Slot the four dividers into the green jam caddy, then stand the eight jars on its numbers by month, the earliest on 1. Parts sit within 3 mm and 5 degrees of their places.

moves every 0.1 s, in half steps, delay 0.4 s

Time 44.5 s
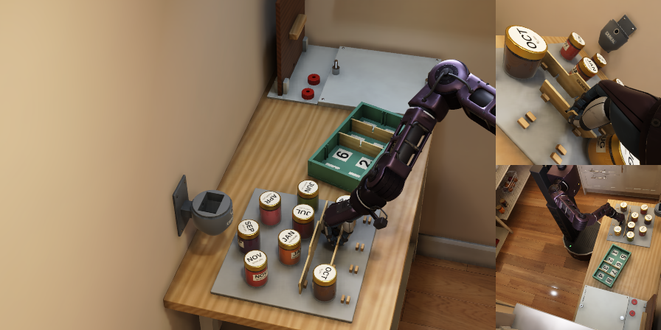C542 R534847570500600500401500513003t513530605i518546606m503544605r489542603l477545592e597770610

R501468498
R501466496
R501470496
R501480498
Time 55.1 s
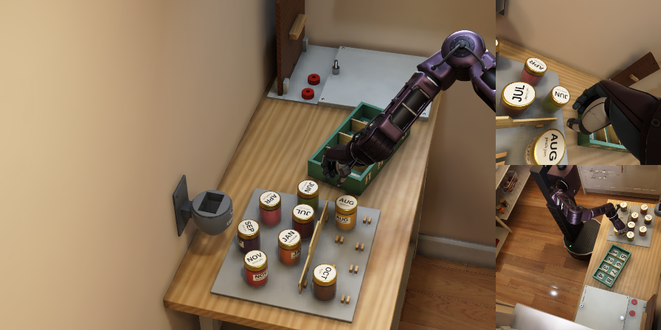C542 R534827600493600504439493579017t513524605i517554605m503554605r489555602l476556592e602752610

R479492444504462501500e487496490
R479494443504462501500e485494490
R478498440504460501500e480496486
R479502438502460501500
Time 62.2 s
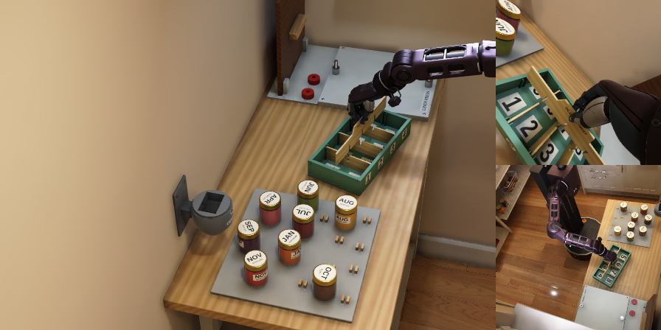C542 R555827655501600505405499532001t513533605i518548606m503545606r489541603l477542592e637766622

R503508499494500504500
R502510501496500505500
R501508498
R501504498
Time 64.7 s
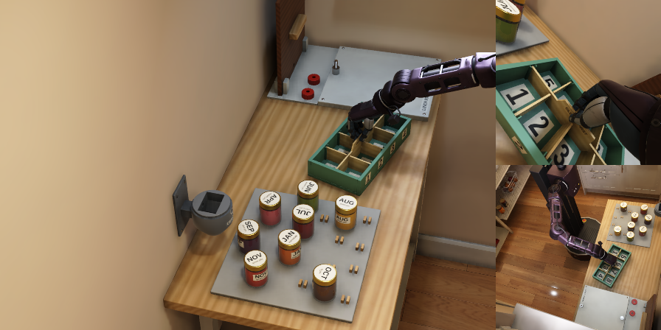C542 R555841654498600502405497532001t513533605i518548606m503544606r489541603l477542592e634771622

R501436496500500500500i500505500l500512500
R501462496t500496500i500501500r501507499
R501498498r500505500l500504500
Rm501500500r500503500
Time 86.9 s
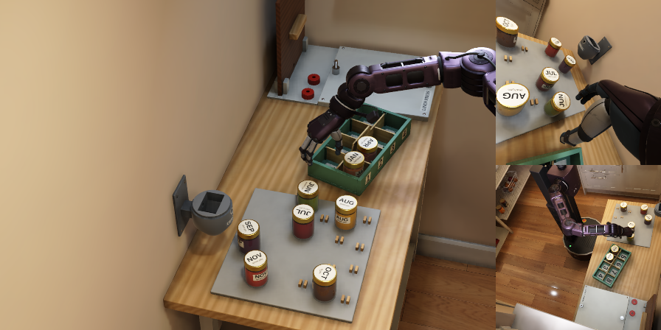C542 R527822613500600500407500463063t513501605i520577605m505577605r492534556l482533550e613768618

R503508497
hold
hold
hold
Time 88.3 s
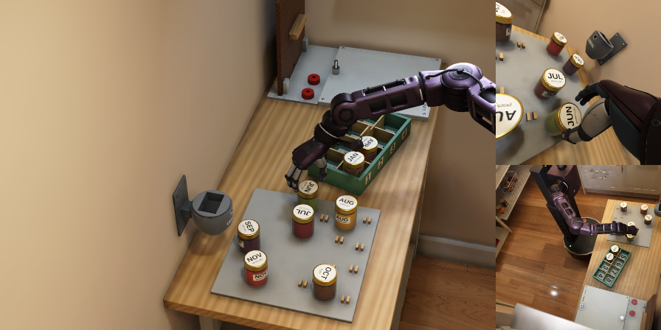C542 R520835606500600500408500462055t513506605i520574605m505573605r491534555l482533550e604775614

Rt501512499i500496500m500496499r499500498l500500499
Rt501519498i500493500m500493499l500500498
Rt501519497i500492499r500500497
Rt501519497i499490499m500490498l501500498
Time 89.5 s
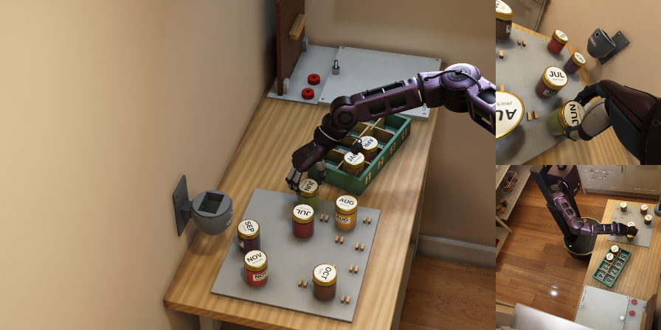C542 R519835606500600500408500462046t513510605i520569605m505569605r492534551l482533546e604775614

hold
hold
hold
hold
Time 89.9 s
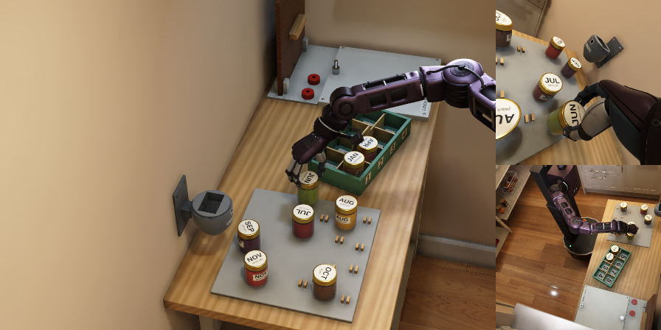C542 R519830606500600500408500461046t513510605i520569605m505569605r492534549l482533544e605772615

hold
hold
R503498497
hold
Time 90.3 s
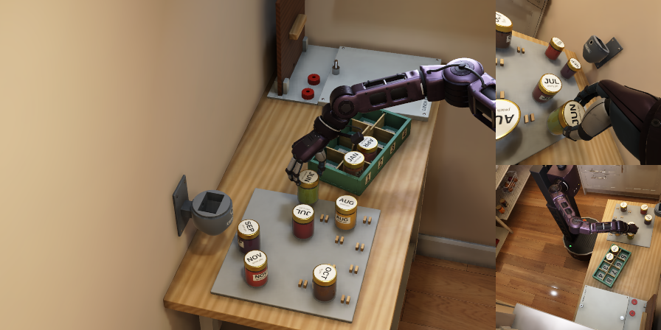C542 R519829606500600500408500461046t513510605i520569605m505569605r492534548l482534543e605772615

hold
hold
R502476501
R508456507
R527440525
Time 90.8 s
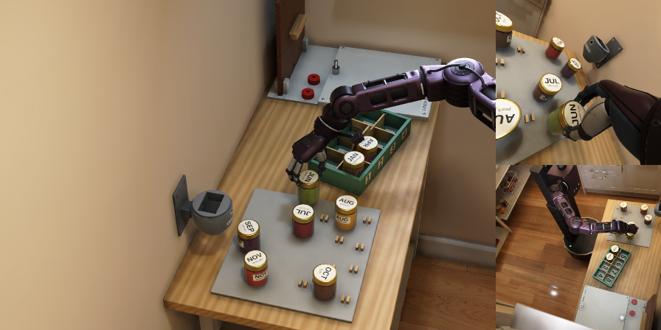C542 R520829606500600500408500461046t513510605i520569605m505569605r492534548l482534543e605772615

R545440543e547470518
R561450563
R570466574
R573480578
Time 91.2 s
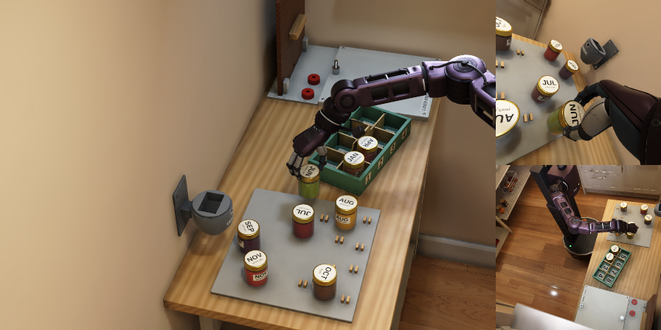C542 R521824607500600500408500461046t513510605i520569605m505569605r492534548l482534543e606771615

R573486578
R575488578
R575488578e551500507
R575490578e541498505
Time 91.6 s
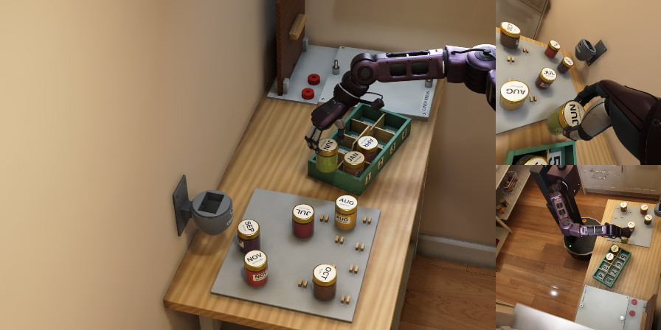C542 R533816621500600500408500461046t513510605i520569605m505569605r492534548l482534543e617767619

R575490578e533500504
R575496578e525506503
R573504578e514508501
R563524565e507514498
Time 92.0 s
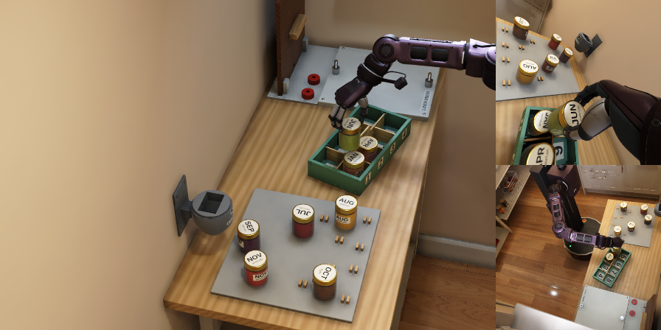C542 R548814637500600500408500461046t513510605i520569605m505569605r492534548l482534543e628768622

R551540552e498518499
R528546528
R510542508
R501528498
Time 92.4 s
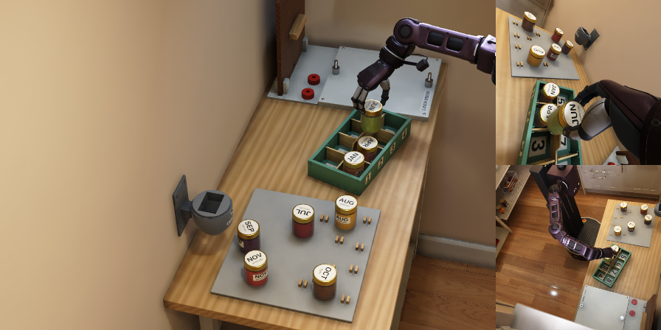C542 R563814654500600500408500461046t513510605i520569605m505569605r492534548l482534543e633769622

R500512496
hold
hold
hold
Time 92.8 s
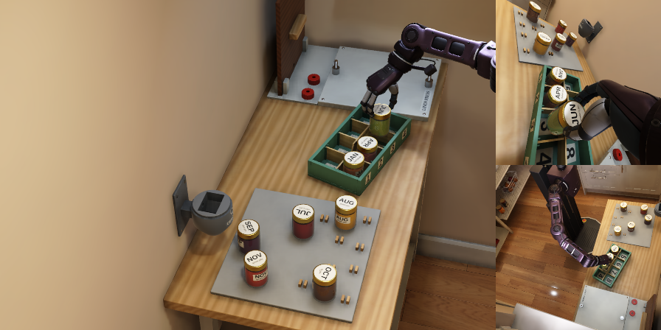C542 R568824660500600500408500461046t513510605i520568605m505569605r492534548l482534543e633773622

hold
hold
hold
R501494496
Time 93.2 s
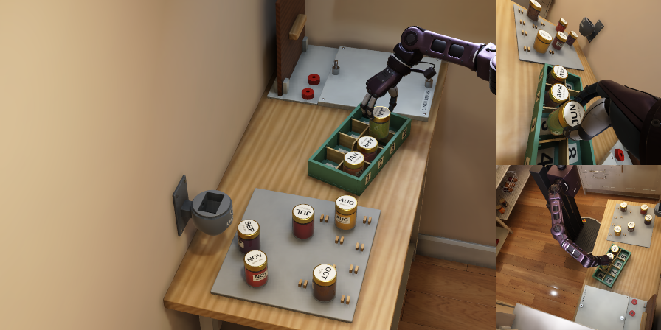C542 R568825660500600500408500461046t513510605i520568605m505569605r492534548l482534543e632773622

hold
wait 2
R500510496
R500524496500502500500
R500538496
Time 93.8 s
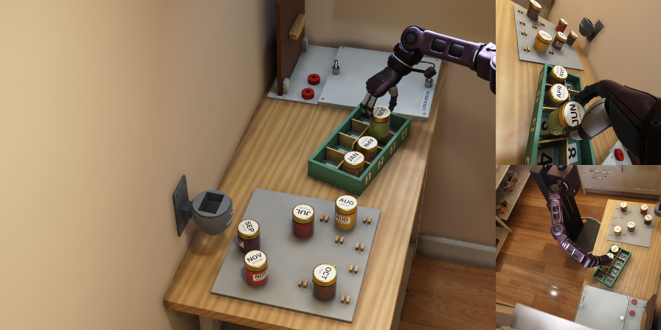C542 R568824660500600500408500461046t513510605i520568605m505569605r492534548l482534543e633773622

R500544496
R501544496
R501536496
R501522496
R500510496t501514498i499493499m500493499r500501500
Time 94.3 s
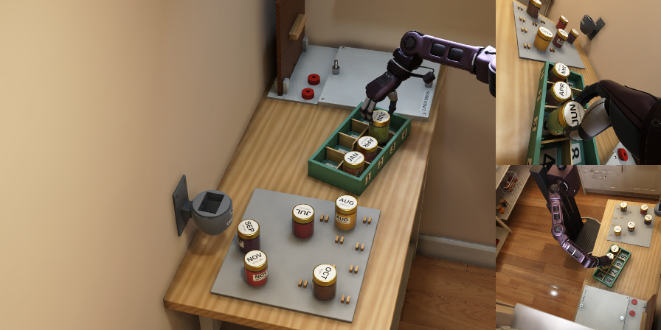C542 R568829659500600500408500462046t513510605i520568605m505569605r492534548l482534543e632775622

Rt500505500i500498500m500498500
Rt500499500i500501500m500501500r500499500
Rt500497500i500503500m500503500r500499500
Rt500496500i500505500m500505500
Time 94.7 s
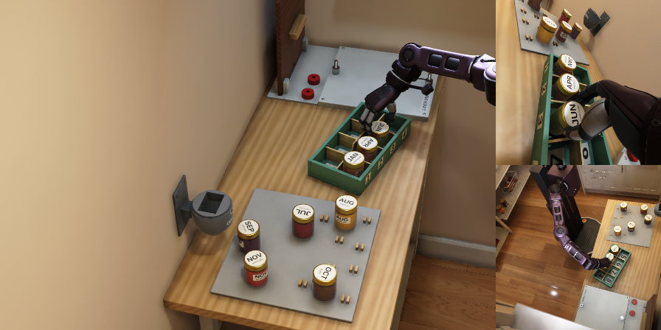C542 R568837659500600500408500462046t513510605i520568605m505569605r492534548l482534543e630779622

hold
Rt500497500r500500501l500500501
Rl500500502
R501486496t500499500r500500504l500499503
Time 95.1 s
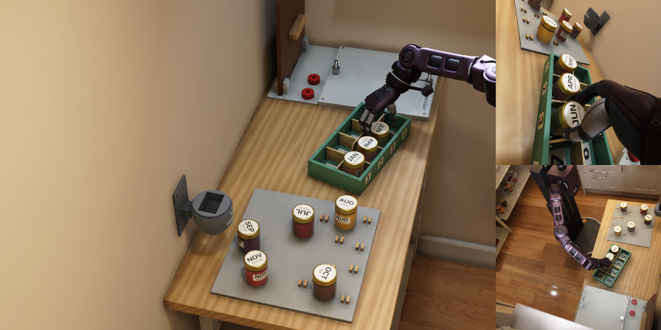C542 R568838659500600500408500462051t512507605i520570605m506571605r492534548l482534543e630780622

R500464496l501498503
R487450478502502501500t500497500i500503500m500503500l501498503
R468450449502506501500r500500502e533468504
R451460423500510500500i500503500e524468505
R439470408498510499500r500500502l500500501
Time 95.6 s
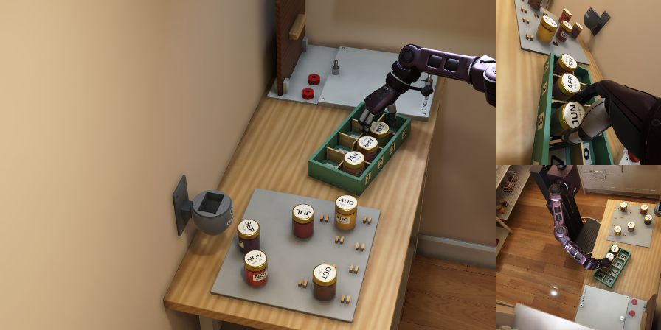C542 R568837659500600500408500462057t512504605i520574605m506574605r492534549l482534545e631779622

R435480404499512502500l500500501
R433484403499512502500r500500502
R435486404499514502500l500500501
R435486404498514499500
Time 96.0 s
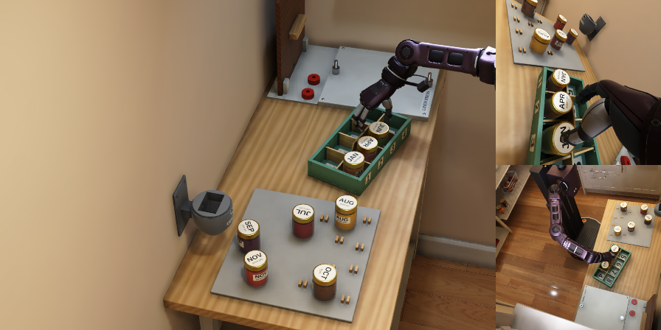C542 R562828651500600501406500465062t512502605i520577605m506577605r492534553l482532548e635773622

R435486402500514500500l500501501e457476494
R433486401500514500500e450472491
R433486403499514502500e440476488
R435486404497514501500e434478483
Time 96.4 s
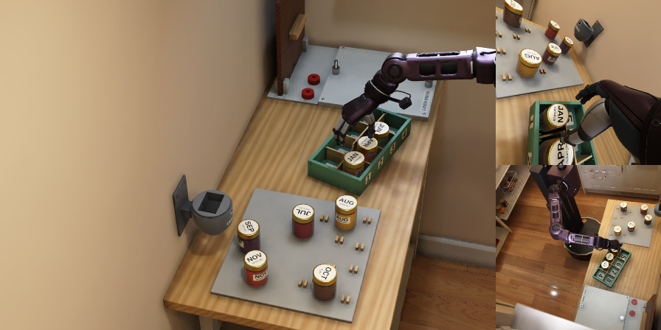C542 R549825632500600501404500473063t512501605i520577605m506577605r492534555l482532549e633770622

R436488404498512499500e431476478
R435492404500512500500
R437504409500512500500
R444522414499512502500
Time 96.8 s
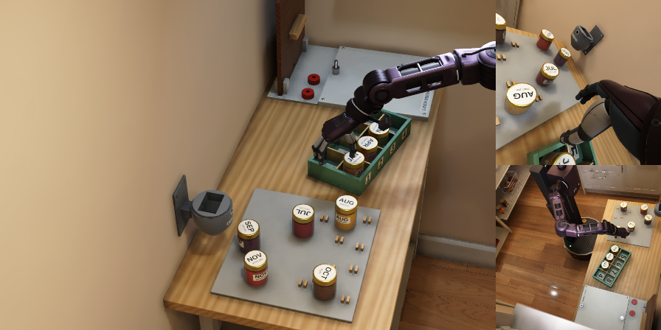C542 R535822612500600501402500483063t512501605i520577605m506577605r492534555l482533550e622766621

R458536436499508502500
R479544466
R494538489500502500500
R501524496
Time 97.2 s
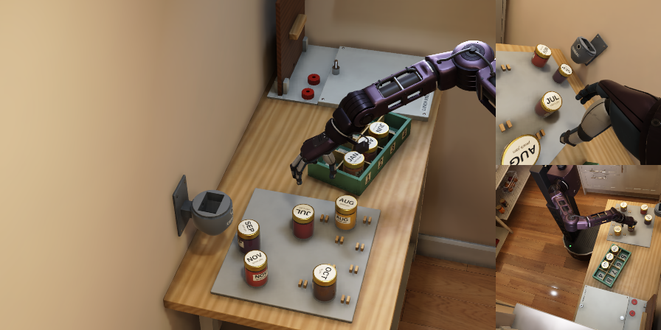C542 R521821594500600500400500491063t512501605i520577605m506577605r492534555l482533550e607762615

hold
hold
hold
hold
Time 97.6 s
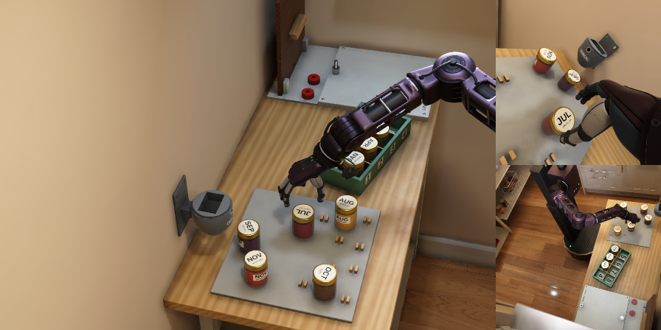C542 R515829585500600500400500495063t512501605i520577605m506577605r492534555l482533550e599766611

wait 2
R501500498
hold
R503500499
hold
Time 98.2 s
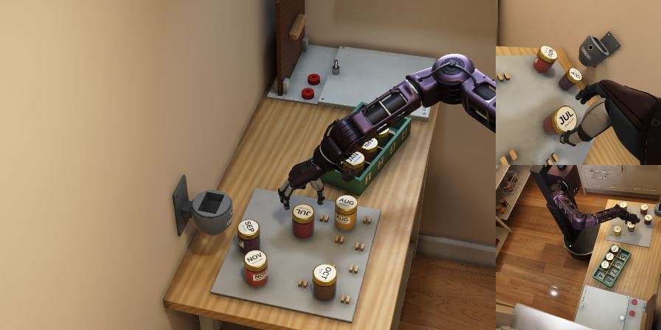C542 R515830585500600500400500495063t512501605i520577605m506577605r492534555l482533550e598767611

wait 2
R501514498t500502500i500499500m500499500
R501530498t500508500i500496500m500496500r500500499l500500499e496514499
R501536498t500510500i500490500m500489500r500500501l501500500e496516499
R501530496t500503500i500498500m500498500r499500500e496514499
R501520496t501510499i500494500m500494499r500500499l500500499e500512500
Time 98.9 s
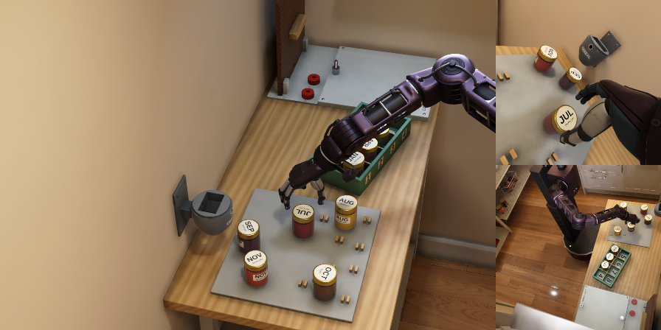C542 R516830585500600500400500495063t512501605i520577605m506577605r492534555l482533550e598767611

Rt500501500i500499500m500499500r499500500l499500500e502506501
R501502498t500508500i500495500m500494500r500500499l500500499
Rt501514498i499492499m500492499r500500498l500500498
Rt501518497i499491499m500491498l501500498
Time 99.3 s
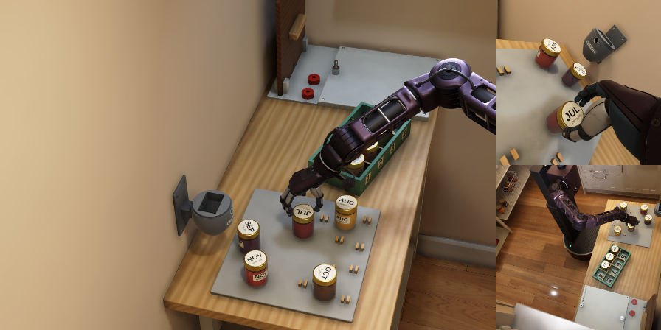C542 R515837585500600500400500495049t512509605i520571605m506570605r492534555l483533550e597770610

Rr500500498l501500498
Rt501519497i499490499m500490498r500500498l501501498
R501498498r500500498
R501492498r500500498l500500498
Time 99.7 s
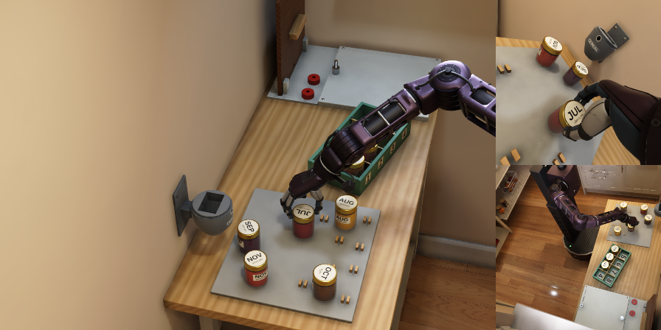C542 R516838585500600500400500495046t513511605i520569605m506569605r492534553l482533548e597771610

R501484498
R501470498t500519497r500500498l500500498
R501460496
R501462496
R501470496r500501499l500501499
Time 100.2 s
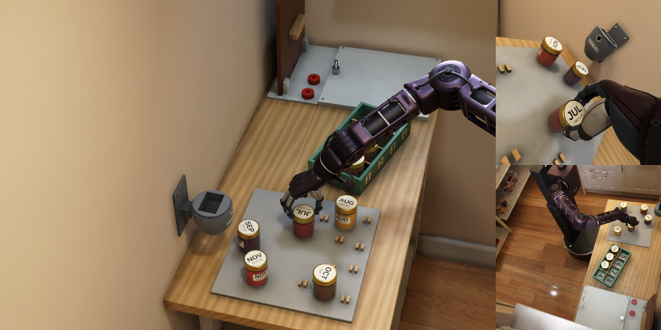C542 R516838585500600500400500495046t513511604i520569605m506569605r492534551l482534546e597771610

R499480497
R499488497e501486498
Re502494501
Rr500501499
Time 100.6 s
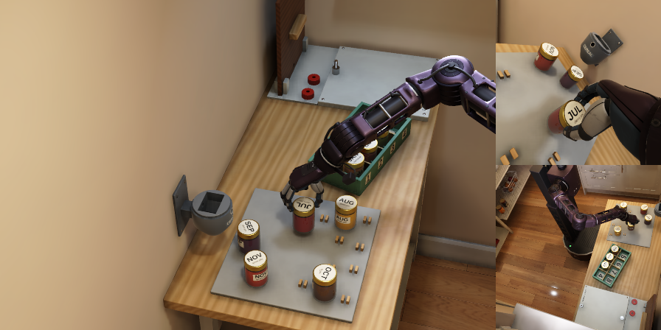C542 R516832586500600500400500495046t512511604i520569605m506569605r492534549l482534544e598767611

hold
hold
hold
R504476500
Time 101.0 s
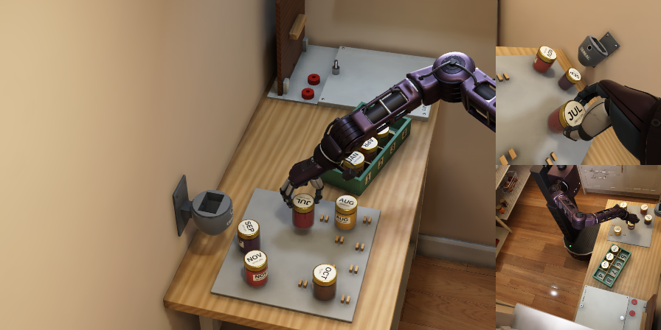C542 R515829585500600500400500495046t512511604i520569605m506569605r492534548l482535543e599766611

R510454508
R525440529
R540442552
R553454572
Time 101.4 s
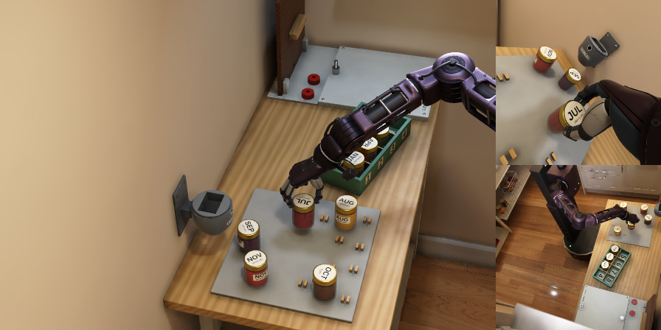C542 R516829586500600500400500495046t512511604i520569605m506569605r492535547l482535543e599766611

R560470583e578490530
R565482587
R565488587
R563490587
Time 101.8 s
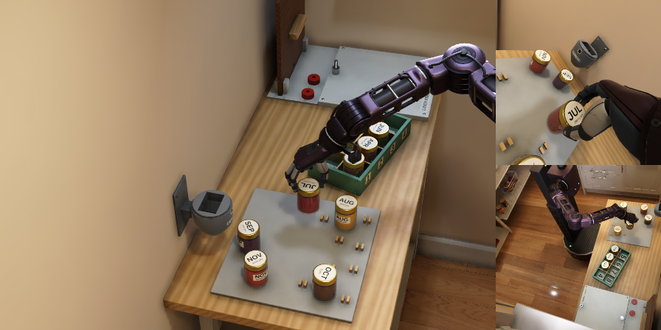C542 R520819591500600500400500495046t512511604i520569605m506569605r492535547l482535543e605761614

R565492587
R565492587
R566492590
R565492587e552508503
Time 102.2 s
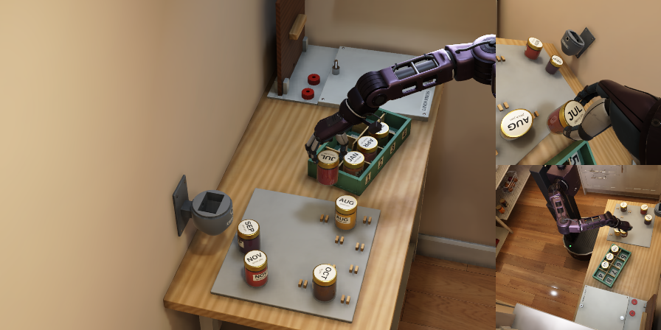C542 R533815609500600500400500495046t512511604i520569605m506569605r492535547l482535543e621761620

R565492587e542502501
R565490587t502519497r499501499
R564492589
R564492589
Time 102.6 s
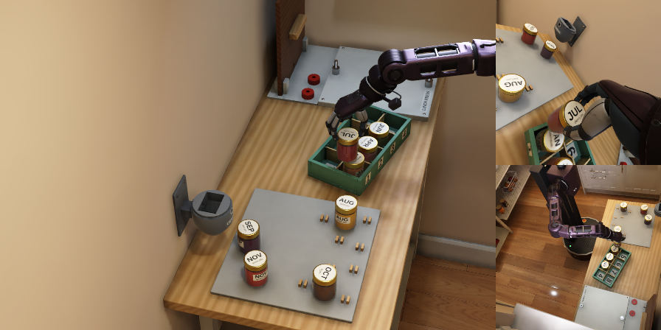C542 R546814628500600500400500495046t512511604i520569605m506569605r492535547l482535543e635764622

R563494587
R565498587
R563506587
R555524575
